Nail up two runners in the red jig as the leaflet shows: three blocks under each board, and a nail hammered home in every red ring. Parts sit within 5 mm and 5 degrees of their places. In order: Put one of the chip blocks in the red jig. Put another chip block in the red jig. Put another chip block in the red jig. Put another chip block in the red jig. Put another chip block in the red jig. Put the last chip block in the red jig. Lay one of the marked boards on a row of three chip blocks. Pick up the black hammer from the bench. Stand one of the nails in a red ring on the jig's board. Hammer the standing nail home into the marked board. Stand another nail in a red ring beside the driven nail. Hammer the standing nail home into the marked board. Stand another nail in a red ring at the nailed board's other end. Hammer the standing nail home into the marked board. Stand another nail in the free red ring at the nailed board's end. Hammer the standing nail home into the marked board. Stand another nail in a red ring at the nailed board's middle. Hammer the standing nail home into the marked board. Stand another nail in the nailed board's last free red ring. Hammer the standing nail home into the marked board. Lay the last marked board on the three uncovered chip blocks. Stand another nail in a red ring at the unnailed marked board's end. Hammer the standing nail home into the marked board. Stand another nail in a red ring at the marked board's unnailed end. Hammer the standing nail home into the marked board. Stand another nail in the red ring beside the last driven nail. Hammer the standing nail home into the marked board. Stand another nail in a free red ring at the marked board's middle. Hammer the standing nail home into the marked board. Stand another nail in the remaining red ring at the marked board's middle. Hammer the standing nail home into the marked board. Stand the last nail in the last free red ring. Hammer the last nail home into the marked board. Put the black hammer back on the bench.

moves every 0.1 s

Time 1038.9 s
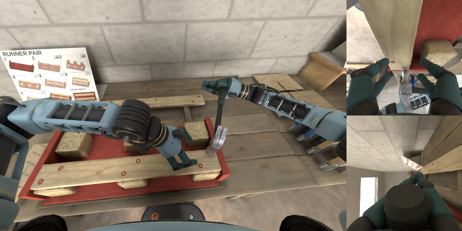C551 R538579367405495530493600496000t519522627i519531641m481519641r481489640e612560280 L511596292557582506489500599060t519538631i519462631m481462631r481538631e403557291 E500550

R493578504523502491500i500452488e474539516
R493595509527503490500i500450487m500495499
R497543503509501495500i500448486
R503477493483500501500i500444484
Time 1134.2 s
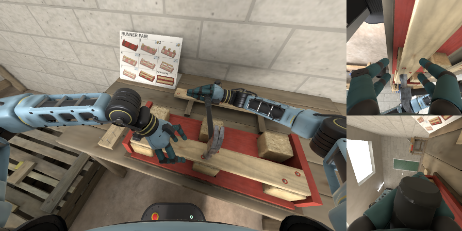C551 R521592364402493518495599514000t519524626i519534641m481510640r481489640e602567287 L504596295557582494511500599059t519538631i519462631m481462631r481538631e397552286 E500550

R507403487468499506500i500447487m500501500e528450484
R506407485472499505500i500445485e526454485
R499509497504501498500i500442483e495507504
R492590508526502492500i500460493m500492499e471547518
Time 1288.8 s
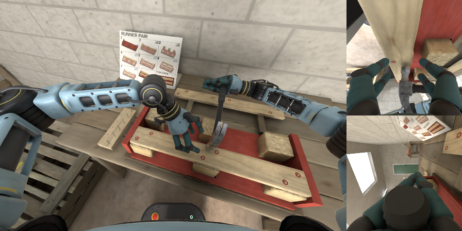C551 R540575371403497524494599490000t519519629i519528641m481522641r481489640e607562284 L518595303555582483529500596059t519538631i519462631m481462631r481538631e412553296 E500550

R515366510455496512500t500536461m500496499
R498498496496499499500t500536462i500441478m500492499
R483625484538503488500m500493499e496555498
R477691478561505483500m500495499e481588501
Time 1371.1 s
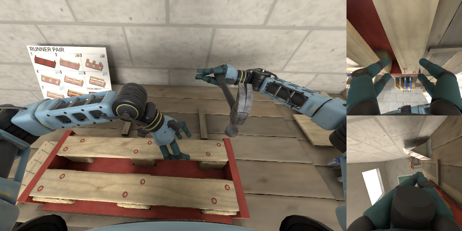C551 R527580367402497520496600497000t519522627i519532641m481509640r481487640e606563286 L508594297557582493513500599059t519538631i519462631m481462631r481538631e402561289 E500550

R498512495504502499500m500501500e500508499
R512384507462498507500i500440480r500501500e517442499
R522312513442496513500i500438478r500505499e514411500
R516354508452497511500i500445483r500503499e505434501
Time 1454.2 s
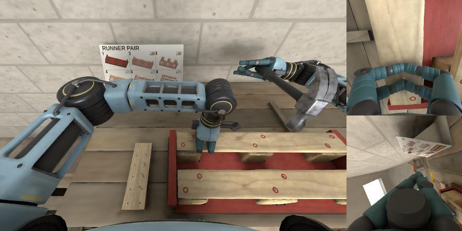C551 R566562366403500523492595468000t519522628i519530641m481506638r481488640e615552277 L526604305500600500493500400000t519506608i519494608m481495607r481505607e449551303 E500550

Rm499490497
Rm499492498
Rm499492498
Rm499493498
Rm499492498 L498499499
Rm499492498 L498498499
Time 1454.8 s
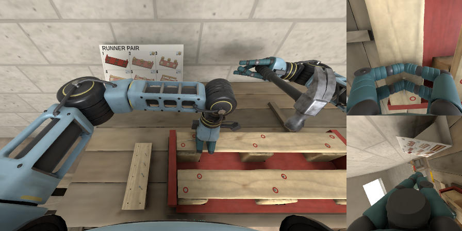C551 R566562366403500523492595468000t519522628i519530641m481507638r481488640e615552277 L526604305500600500493500400000t519506608i519494608m481495607r481505607e449551303 E500550

Rm499493499 L499496499
Rm499493499 L499494499
Rm499494499 L499493498
Rm499493499
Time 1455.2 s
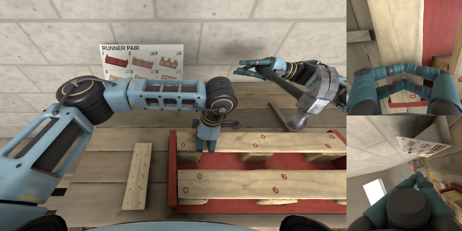C551 R566562366403500523492595468000t519521628i519530641m481514640r481488640e615552276 L526602305500600500493500400000t519506608i519494608m481495608r481505608e449551303 E500550

Rm499492499
Rm499491498 L499499499
Rm499490498 L499499499t500499500i500502499m500500499r500500499
Rm499489498 Lm500499500r500501500
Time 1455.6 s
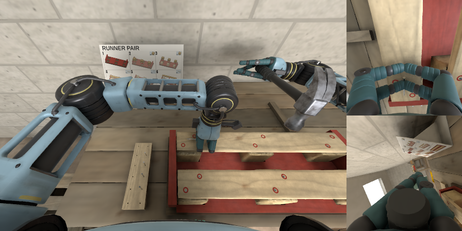C551 R566562366403500523492595468000t519522628i519530641m481514640r481488640e615552276 L526602305500600500493500400000t519506608i519494608m481495608r481505608e449550303 E500550

Rm499486497 Li500501499
Rm499486497 Lt500499499m500498500r500502500
Rm499488497
Rm499488497
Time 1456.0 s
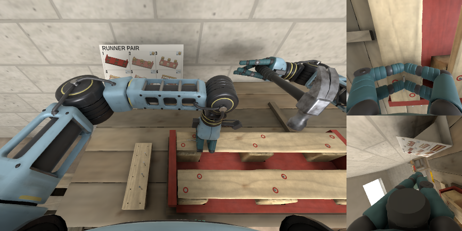C551 R566562366403500523492595468000t519522628i519530641m481511640r481488640e615552276 L526602305500600500493500400000t519506609i519493609m481493608r481507608e449550303 E500550

Rm499488497
Rm499489497
Rm499489498
Rm499490498 Lm500501500r500499500
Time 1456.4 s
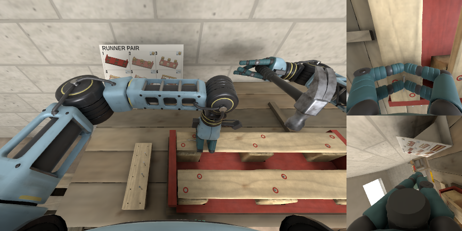C551 R566562366403500523492595469000t519521628i519530641m481511640r481488640e615552276 L526602305500600500493500400000t519506609i519493608m481493608r481507608e449550303 E500550

Rm499490498
Rm499488497 L496499499t500501500i500500499m500499500r500501500
Rm499486497 L492499499t500504500i500497500m500496501r500504501
Rm499486497 L486500499t500507501i500494501m500494501r500506501
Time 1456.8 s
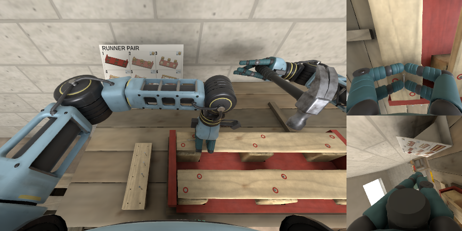C551 R566562366403500523492595468000t519521628i519530641m481512640r481488640e615552276 L525602305500600500493500400000t519508609i519492608m481492608r481508608e448550303 E500550

Rm499488497 L482500500501501500500r500506501
Rm499486496 L480501500t500503500e482506501
Rm499486496 L482502500500501500500r500501500e484506501
Rm499487496e498500503 L487504500
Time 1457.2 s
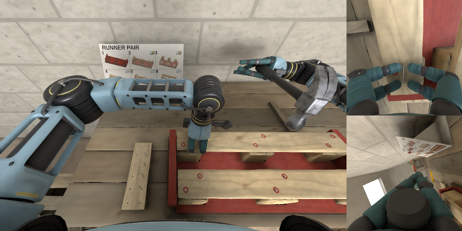C551 R566561366403500523492595468000t519522628i519530641m481509639r481488640e615552276 L519601305500600500492500400009t519513609i519487609m481487609r481514609e443551303 E500550

Rm499489497 L493505499
Rm499491498 L497505499m500501500r500499500
Rm499492498
Rm499492498
Rm499491498 Lt500495500i500505500m500505500r500495500
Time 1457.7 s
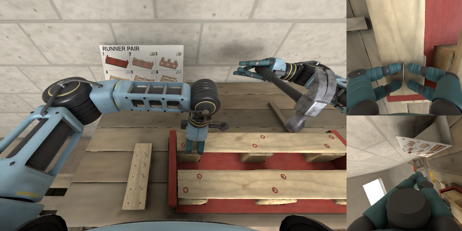C551 R566563366403500523492595469000t519522628i519530641m481508639r481488640e615553276 L518604305500600500492500400009t519513609i519487609m481487609r481513609e441552303 E500550

Rm499492498
Rm499492498 Lt500495500m500505500r500495500
Rm499491498 Lt500496501i500504501m500505501r500495501
Rm499491498 Lt500496501i500504501
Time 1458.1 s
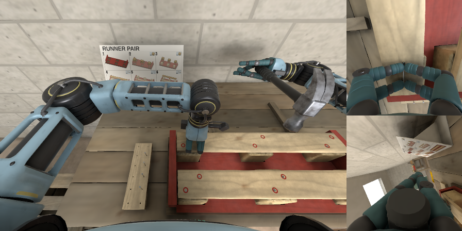C551 R566563366403500523492595468000t519522628i519530641m481509639r481488640e615553276 L518604305500600500492500400000t519507609i519492609m481493609r481507609e441552303 E500550

Rm499491498 Lt500497498i500506497m500505497r500495497
Rm499490498 L499501499t500497497i500506495m500506495r500494495
Rm499490498 Lt500498498i500504497m500505497r500495497
Rm499489497 L499500499t500498500i500502499
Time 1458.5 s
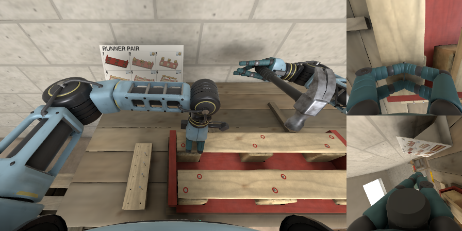C551 R566563366403500523492595468000t519521628i519530641m481512640r481488640e615553276 L518604305500600500491500400000t519504608i519495608m481494608r481506608e441552303 E500550

Rm499490498 L499498499
Rm499489498 L499497499
Rm499488497 L499495499
Rm499486497 L499494498
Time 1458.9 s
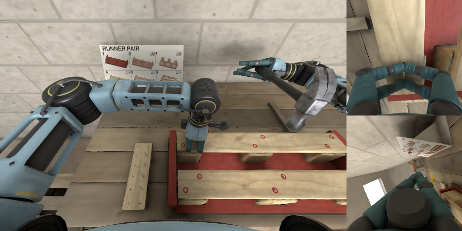C551 R566563366403500523492595468000t519521628i519530641m481514640r481488640e615553276 L518604305500600500492500400000t519504608i519495608m481494609r481506609e441552303 E500550

Rm499486496 L499494498
Rm499488497 L499495498
Rm499488497 L499497499
Rm499489497
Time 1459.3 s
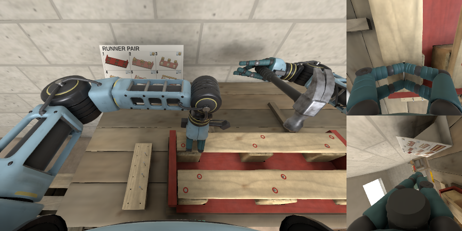C551 R566563366403500523492595469000t519522628i519530641m481510639r481488640e615553276 L518602305500600500492500400000t519504609i519495608m481494609r481506609e441551303 E500550

Rm499489497
Rm499489497
Rm499490497
Rm499490497
Rm499490497
Rm499490498
Rm499491498
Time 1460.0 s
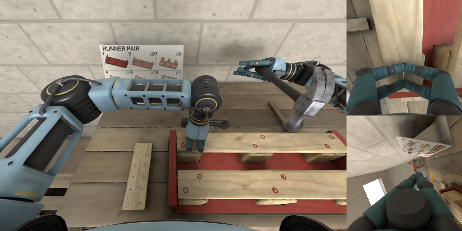C551 R566563366403500523492595469000t519521628i519530641m481508639r481488640e615553276 L518602305500600500492500400000t519504609i519495608m481494609r481506609e441551303 E500550

Rm499492498
Rm499492498 L498499499
Rm499493498 L495498499
Rm499492498 L492497499
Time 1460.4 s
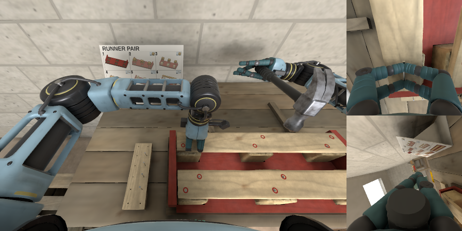C551 R566563366403500523492595468000t519522628i519530641m481510639r481488640e615553276 L517602305500600500492500400000t519504609i519495608m481494609r481506609e441551303 E500550

Rm499492498 L487495498
Rm499491498 L482493498
Rm499491498 L477492499e480502499
Rm499491498e499496502 L471493499
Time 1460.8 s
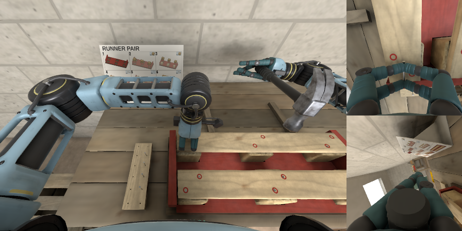C551 R566562366403500523492595468000t519522628i519530641m481511640r481488640e615553276 L511599305500600500491500400000t519504609i519495608m481494609r481506609e435550303 E500550

Rm499491498 L462495499
Rm499491498 L453497499
Rm499491498 L447498499
Rm499490498 L446499499
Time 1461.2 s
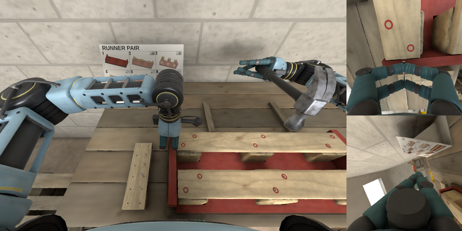C551 R566562366403500523492595468000t519522628i519530641m481511640r481488640e615552276 L495598305501600501492501400000t519504609i519495608m481494609r481506609e421551300 E500550

Rm499490498 L447500500500500499500
Rm499490498 L449502500499500497500
Rm499489498 L452506499499499492500
Rm499490498 L456509499499498488500
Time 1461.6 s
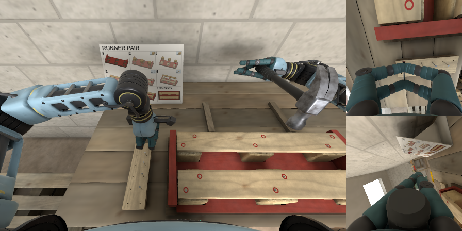C551 R567562366403500523492595468000t519521628i519530641m481514640r481488640e615552276 L478599305507600500492501400000t519504608i519495608m481496608r481505608e402553291 E500550

Rm499489498 L459513499499497483500i500504498
Rm499488498 L462514499499496481500
Rm499487497 L463516499498496479500
Rm499487497 L464516498498496479500
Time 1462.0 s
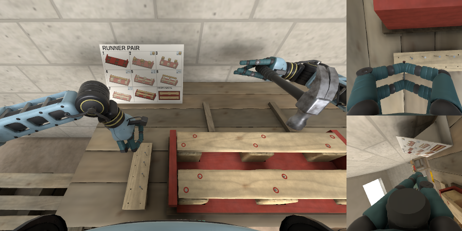C551 R567562366403500523492595468000t519522628i519530641m481513640r481488640e615552277 L466604305530595500497501400000t519504609i519496609m481496609r481505609e384557271 E500550

Rm499487497 L466517499498496480500
Rm499486497 L470518499499496483500
Rm499487497 L476521500500497487500
Rm499486497 L482524499500498490500
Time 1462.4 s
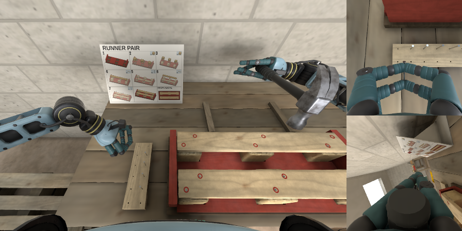C551 R567562366403500523492595468000t519521628i519530641m481511640r481488640e616552277 L457611305549587501501500400000t519504609i519496609m481496609r481505609e376556252 E500550

Rm499488497 L490528499m500504498r500496498
Rm499488497 L495530499
Rm499488497 L498531499
Rm499487497 L499528499t500498498m500504497
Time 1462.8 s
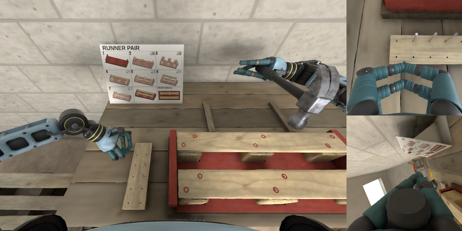C551 R567562366403500523492595468000t519521628i519530641m481513640r481488640e615552277 L455621305552585500501500400000t519504609i519496609m481496609r481504609e375557249 E500550

Rm499487497 L499518498r500496497
Rm499487497
Rm499487496
Rm499486496
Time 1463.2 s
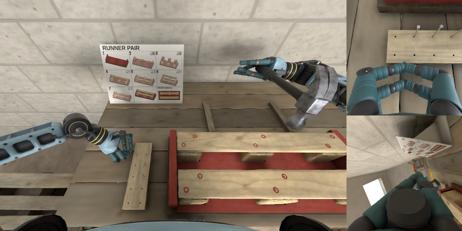C551 R567562366403500523492595468000t519522628i519530641m481509639r481488640e616552277 L455625305552586501501500400000t519504609i519496609m481496609r481504609e375559250 E500550

Rm499487496
Rm499488496
Rm499488496
Ri499439478m499489497 L500500500
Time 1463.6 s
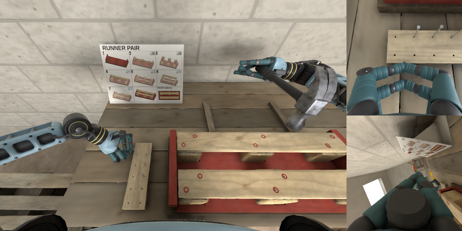C551 R567562366403500523492595468000t519522628i519530641m481504637r481488640e615552277 L455625305552586501502500400000t519504609i519496609m481496609r481505609e375559250 E500550

Ri499439478m499491498 L501500500501500499500
Ri499439478m499492498
Ri499439478m499492498 L500499499
Ri499439478m499493498 L499499499500500500500
Ri499439478m499494498
